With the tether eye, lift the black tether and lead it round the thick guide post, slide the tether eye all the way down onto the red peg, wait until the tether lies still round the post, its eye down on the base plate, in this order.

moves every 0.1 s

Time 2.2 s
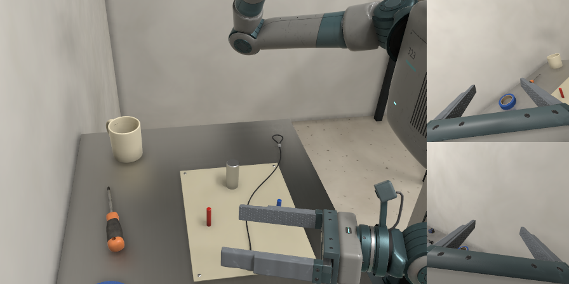C536 R483564495420507440442514580128e529633575 L509622365403507521522533592128e619688340

R501499500 L501499500
Le506494490
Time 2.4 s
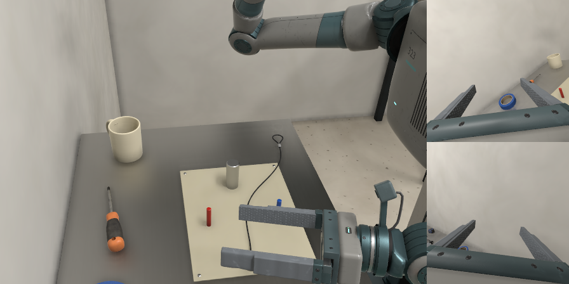C536 R483564495420507440442514580128e529633575 L509622365403507521522533592128e619688340

Le517483475
Le527472462
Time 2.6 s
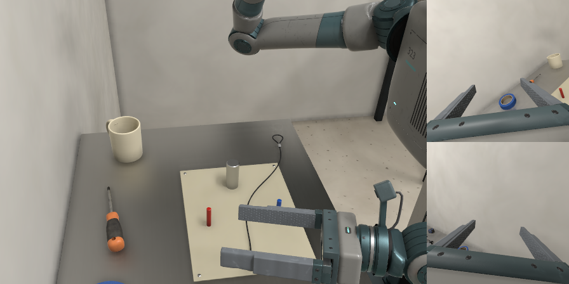C536 R483564495420507440442514580128e529633575 L509622365403507521522533592128e621687338

Le531464455
Le530459455
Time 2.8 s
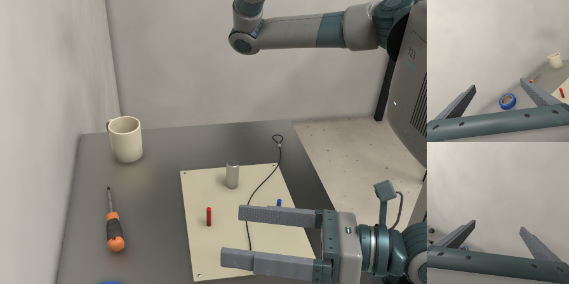C536 R483564495420507440442514580128e529633575 L509621365402507521522533592128e626682331

Le528456457
Le525454459
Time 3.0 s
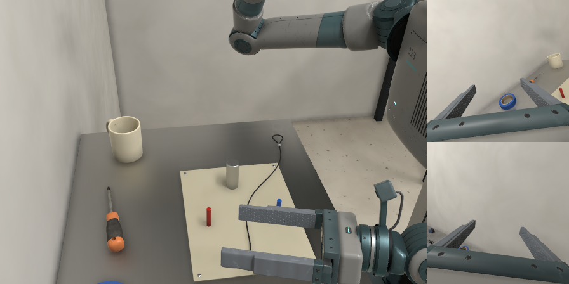C536 R483564495420507440442514580128e529633575 L509621365402507521522533592128e630675324

Le522453462
Le519452465
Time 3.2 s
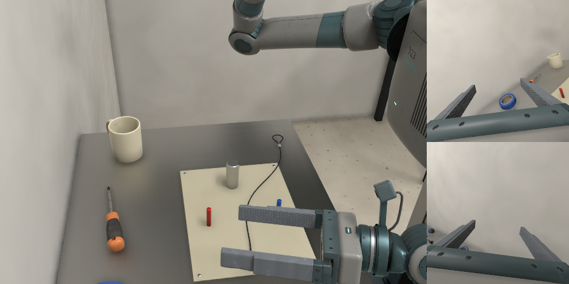C536 R483564495420507440442514580128e529633575 L509622365402507521522533592128e634668318

Le516452468
Le513452471
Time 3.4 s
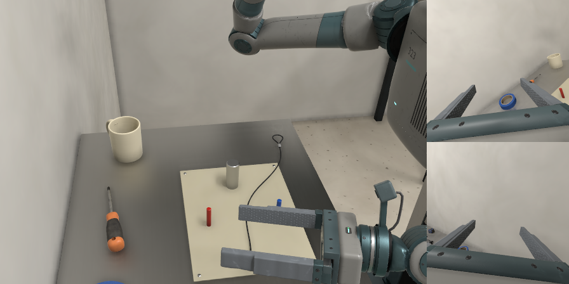C536 R483564495420507440442514580128e529633575 L509622365402507521522533592128e637660312

Le511453474
Le508453477
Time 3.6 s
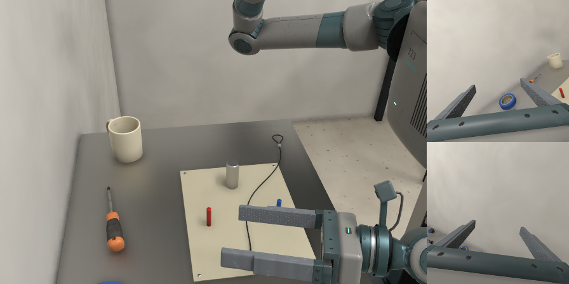C536 R483564495420507440442514580128e529633575 L509622365402507521522533592128e639653308

Le506454480
Le505455482
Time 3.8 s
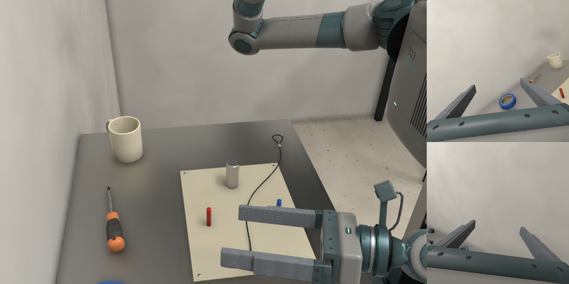C536 R483564495420507440442514580128e529633575 L509621365402507521522533592128e640645305

Le503458485
hold
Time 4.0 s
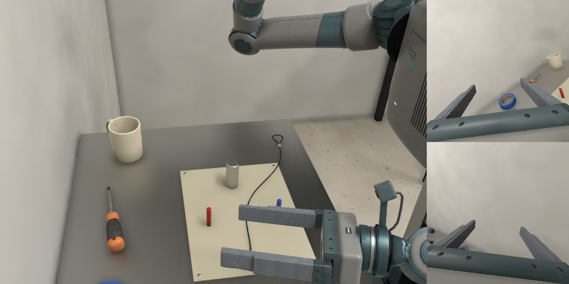C536 R483564495420507440442514580128e529633575 L509622365403507521522533592128e641638302

hold
hold
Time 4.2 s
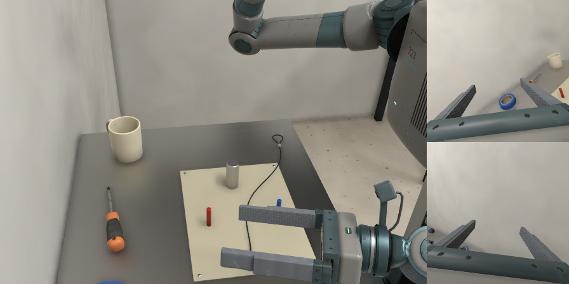C536 R483564495420507440442514580128e529633575 L509622365403507521522533592128e641635301

hold
hold
L496501508498501498460
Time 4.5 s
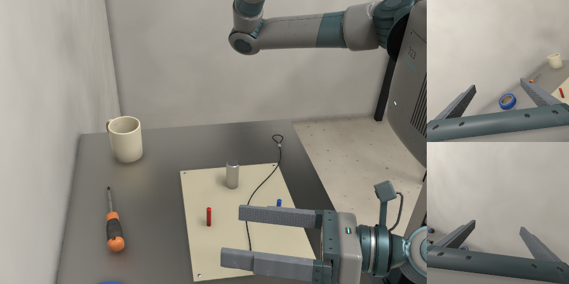C536 R483564495420507440442514580128e529633575 L509622365403507521522533592128e641635301

L491504516495501495460e472504500
L486506525493502493460e456514505
